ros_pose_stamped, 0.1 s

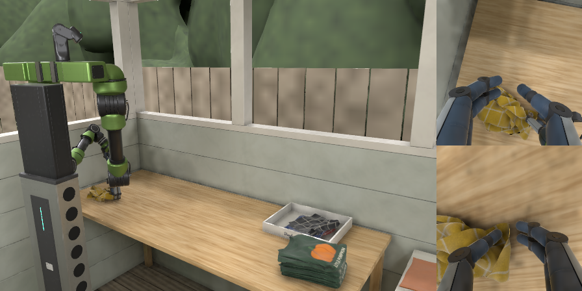R 413 172 823, 5 12 -99, -39 -91 -13, 22, tips 0 -20 146, 12 19 147, -12 19 147. L 536 280 1003, 41 1 -91, -4 -100 -3, 24, tips 0 21 145, 12 -20 146, -12 -20 146. Base. Camera -1069 -1408 1659, 84 48 -25, 49 -87 -2
right_pose: {position: {x: 0.4135, y: 0.1715, z: 0.8225}, orientation: {x: -0.978, y: 0.199, z: -0.012, w: 0.063}}
right_gripper: {position: 0.0221}
right_thumb: {thumb_x: 0.0000, thumb_y: -0.0203, thumb_z: 0.1456}
right_index: {index_x: 0.0115, index_y: 0.0190, index_z: 0.1470}
right_middle: {middle_x: -0.0115, middle_y: 0.0187, middle_z: 0.1468}
left_pose: {position: {x: 0.5362, y: 0.2795, z: 1.0027}, orientation: {x: -0.978, y: 0.023, z: -0.207, w: 0.012}}
left_gripper: {position: 0.0241}
left_thumb: {thumb_x: 0.0000, thumb_y: 0.0212, thumb_z: 0.1450}
left_index: {index_x: 0.0115, index_y: -0.0196, index_z: 0.1461}
left_middle: {middle_x: -0.0115, middle_y: -0.0203, middle_z: 0.1463}
base: {forward: 0.0000, left: 0.0000, turn_left: 0.000}

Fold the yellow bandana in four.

right_pose: {position: {x: 0.4139, y: 0.1713, z: 0.8212}, orientation: {x: -0.980, y: 0.199, z: -0.003, w: 0.015}}
right_gripper: {position: 0.0118}
right_thumb: {thumb_x: 0.0000, thumb_y: -0.0161, thumb_z: 0.1456}
right_index: {index_x: 0.0115, index_y: 0.0137, index_z: 0.1470}
right_middle: {middle_x: -0.0115, middle_y: 0.0127, middle_z: 0.1468}
left_pose: {position: {x: 0.5364, y: 0.2796, z: 1.0026}, orientation: {x: -0.978, y: 0.023, z: -0.207, w: 0.012}}
left_gripper: {position: 0.0242}
left_index: {index_x: 0.0115, index_y: -0.0203, index_z: 0.1460}
left_middle: {middle_x: -0.0115, middle_y: -0.0204, middle_z: 0.1463}
base: {forward: -0.0001, left: -0.0002, turn_left: 0.000}
